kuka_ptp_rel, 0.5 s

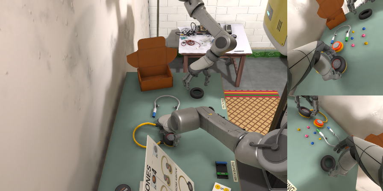R joints 59 39 -126 132 -7 -87 126, 360 -92 59, 0 0 -100, 98 17 0, 73, tips 11 6 134, 26 95 135, 7 95 135, -11 44 71. L joints 32 60 -73 114 43 -32 10, 497 197 34, 0 0 -100, -49 87 0, 57, tips 12 -12 134, 26 -86 135, 7 -85 135, -12 -46 60. Torso joints 850. Camera 528 898 887, 7 -74 -67, -100 -3 -6

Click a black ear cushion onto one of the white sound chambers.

R: PTP_REL {A1 -2.35, A2 -1.35, A3 -0.29, A4 -4.43, A5 -1.48, A6 2.00, A7 0.54}
R: GRIP(72.9)
L: PTP_REL {A1 0.54, A2 -0.30, A3 -0.84, A4 -0.94, A5 1.10, A6 0.74, A7 -1.38}
L: GRIP(44.1)
L: SET_thumb({thumb_x -3.5, thumb_y 40.2, thumb_z 11.6})
L: SET_index({index_x 2.2, index_y -19.8, index_z 4.2})
L: SET_middle({middle_x 0.6, middle_y -17.6, middle_z 5.3})
